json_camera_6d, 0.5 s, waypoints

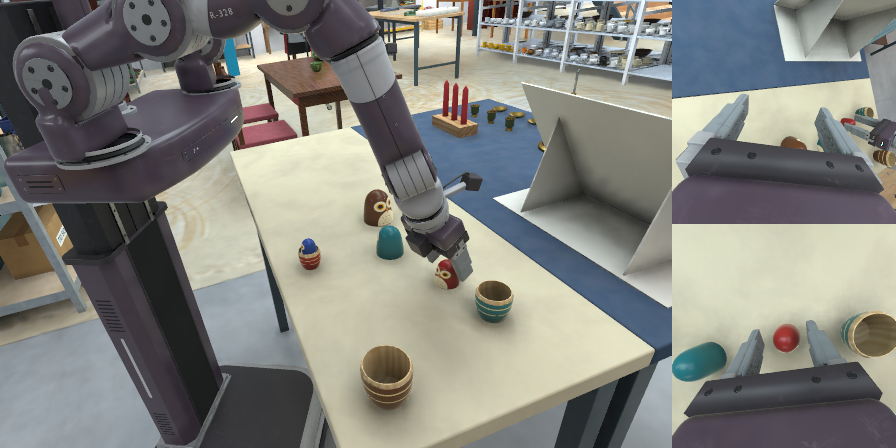R 199 67 726, 43 62 65, 56 38 -73, 61. L 154 -244 955, 70 71 12, -7 23 -97, 94. Base. Camera 487, -10 -86 -51
{"right": {"position": [0.199, 0.067, 0.726], "rotation": [0.709, -0.681, 0.186, 0.561, 0.382, -0.734], "gripper": 0.061}, "left": {"position": [0.154, -0.244, 0.955], "rotation": [0.713, -0.668, -0.212, -0.069, 0.234, -0.970], "gripper": 0.094}, "base": [0.000, 0.000, 0.000]}

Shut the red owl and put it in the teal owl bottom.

{"right": {"position": [0.200, 0.075, 0.730], "rotation": [0.708, -0.682, 0.183, 0.560, 0.384, -0.734], "gripper": 0.061}, "left": {"position": [0.154, -0.244, 0.955], "rotation": [0.712, -0.669, -0.213, -0.070, 0.234, -0.970], "gripper": 0.094}, "base": [0.000, 0.001, 0.000]}
